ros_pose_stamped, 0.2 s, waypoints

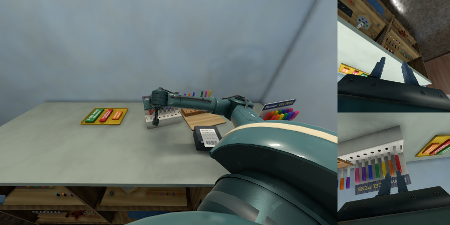R 547 -327 165, 72 -30 -62, 39 92 1, 17. L 467 244 138, 42 -7 -90, 17 99 0, 46. Base. Head -40 36. Camera 97 -56 495, 62 -52 -58, -64 -77 0
right_pose: {position: {x: 0.5475, y: -0.3266, z: 0.1646}, orientation: {x: 0.182, y: 0.882, z: -0.081, w: 0.428}}
right_gripper: {position: 0.0166}
left_pose: {position: {x: 0.4669, y: 0.2441, z: 0.1382}, orientation: {x: 0.084, y: 0.972, z: -0.019, w: 0.217}}
left_gripper: {position: 0.0456}
base: {forward: 0.0000, left: 0.0000, turn_left: 0.000}
head: {pan: -0.698, tilt: 0.621}

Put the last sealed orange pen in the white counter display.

right_pose: {position: {x: 0.5052, y: -0.4122, z: 0.1766}, orientation: {x: 0.181, y: 0.883, z: -0.084, w: 0.425}}
left_pose: {position: {x: 0.4670, y: 0.2433, z: 0.1386}, orientation: {x: 0.086, y: 0.972, z: -0.018, w: 0.218}}
base: {forward: 0.0002, left: -0.0004, turn_left: 0.000}
